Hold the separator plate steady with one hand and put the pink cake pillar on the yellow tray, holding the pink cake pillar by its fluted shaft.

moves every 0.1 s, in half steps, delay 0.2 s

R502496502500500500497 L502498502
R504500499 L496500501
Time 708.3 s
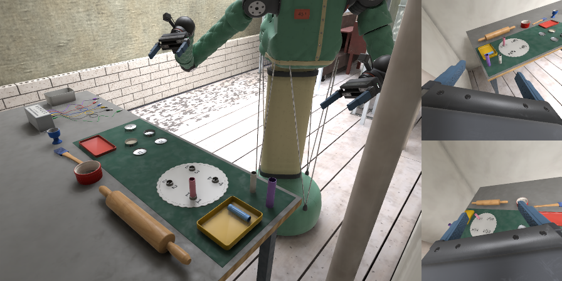C529 R454554512470533411407512536110e464596671 L592582449418542460473533590110e713628544

R507508493502500498489 L486502500502500498495
R513524480507500495500 L464508497505500495500
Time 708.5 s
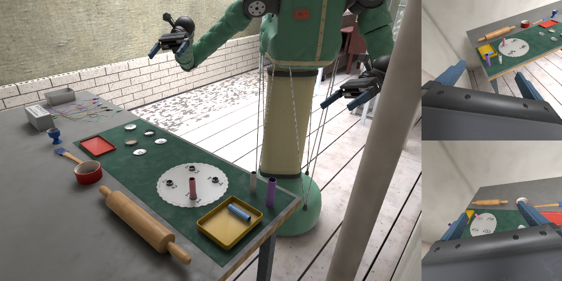C529 R455554512470533411407512536107e464596671 L592582449418542460473533590110e713628544

R517542466511500494487 L440514493507498493490
R521560453516500490500e469502447 L418522492509498491500
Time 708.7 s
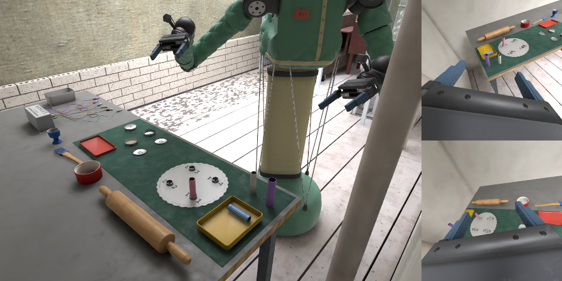C529 R456556510471536411408513536099e463596669 L589583449419544461474532591105e710628542

R527572443518502487488 L402528490514498488494
R531578440518502487500 L397530489514498486500e400494455
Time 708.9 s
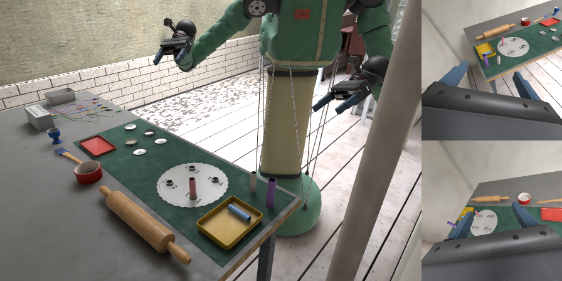C529 R457563505472541413408514537086e460596664 L580586448421547462474530592100e703628538

R531580440520500487488 L397526489512498488495e397490457
R533578440520500487500 L397526489512498488500e399484457
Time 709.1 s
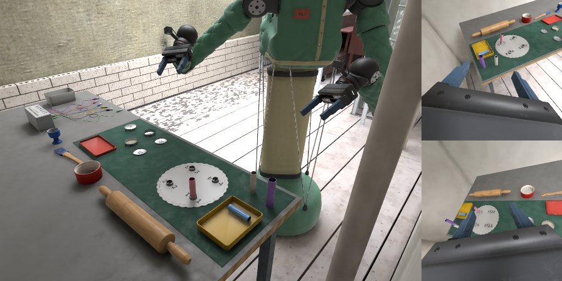C529 R460572498473548417409516539074e457597657 L569589446423553464475526593094e693627534

R535578439520500485487 L397526485514498488495e400478455
R533578440520502485500e476506414 L397526483514498486500e397472457
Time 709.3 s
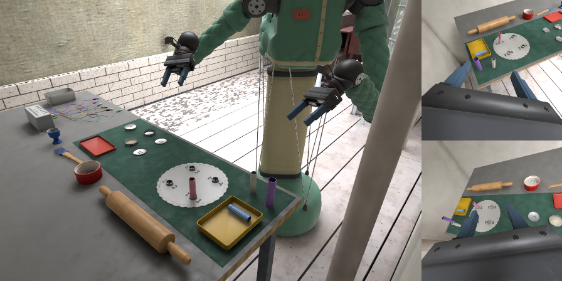C529 R463580491475555420410517540062e454597650 L558593444426558466475523594089e683626529

R531578440520500487488e483508413 L398526481514498486494e397468458
R533580438520500485500e491514410 L396526479514498488500e395462460
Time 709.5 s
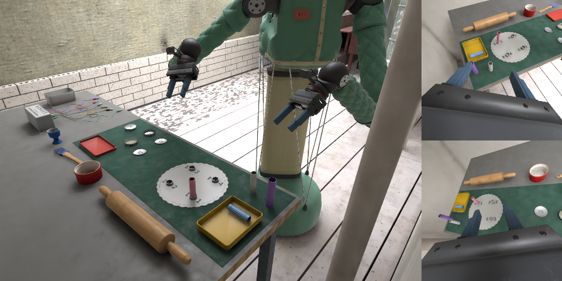C529 R467589485478562425411519542049e451597641 L547596442429563469476519595084e673624525

R533582438520500485487e499520409 L397526475514498488495e395458460
R531578440520500487500e507524412 L399524475512496488500e396452462
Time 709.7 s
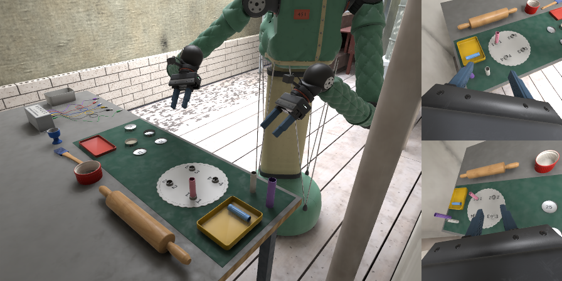C529 R470598478481569430412520544037e451599633 L535599439432568473476515596078e663620521

R533578442520500487487e515528413 L399524473512496488494e401442457
R530580446520502485500e522532416 L401528473514498488500e425420434
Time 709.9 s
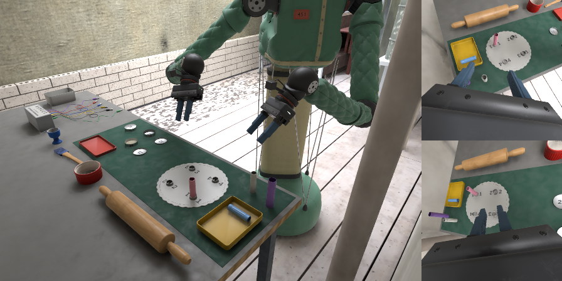C529 R473607471484575435413521545024e451601624 L524602436436573475475511596073e652615517

R530584448520502485495e530534420 L403532472514498486496e430404425
R525580455518500487500e530530432 L415534471512498488500e438402428
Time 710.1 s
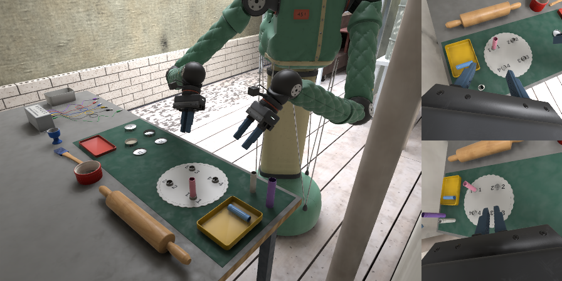C529 R476616465488580441415522548011e454604616 L513606433439577479475507597067e645608511

R519572466516500488495e527526443 L426538479512498490500e437412446
R511552481511500492500e520518460 L452532485509498493500e444440471
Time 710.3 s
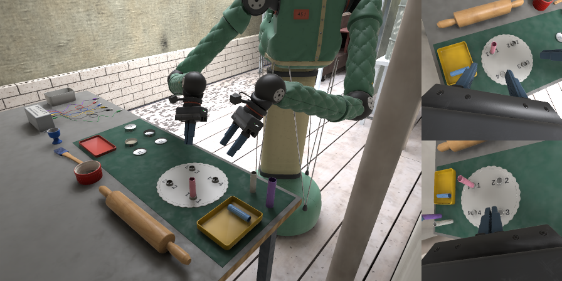C529 R478625460492585447416523549002e457607609 L503610430444581482475504597063e639599504

R509534493507500493500 L471522494505498495500
R504514501505500497500 L490512499
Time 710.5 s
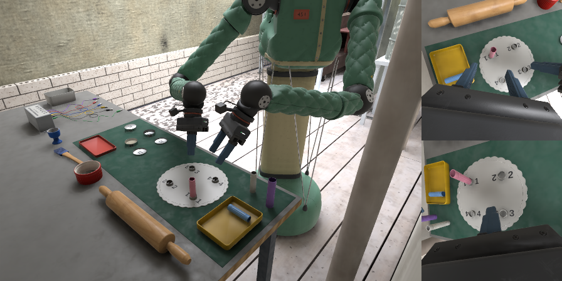C529 R480632457495587452417523551000e459609606 L497614428446583485474501597063e634592500

R504504503 L500502502500500500500
hold
